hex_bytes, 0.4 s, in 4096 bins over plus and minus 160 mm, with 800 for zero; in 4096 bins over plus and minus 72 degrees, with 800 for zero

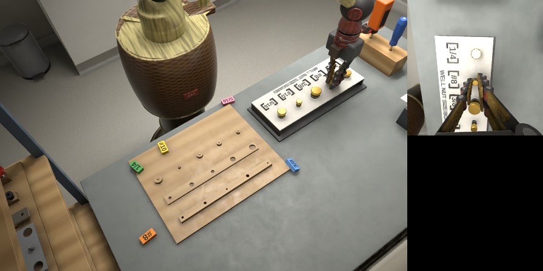R 353 820 779, 0 100 1, 60 1 -80, 13. Base. Camera 891, -8 81 58, 100 9 0

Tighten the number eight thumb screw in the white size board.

8058038027FE7FFC29C97800800800
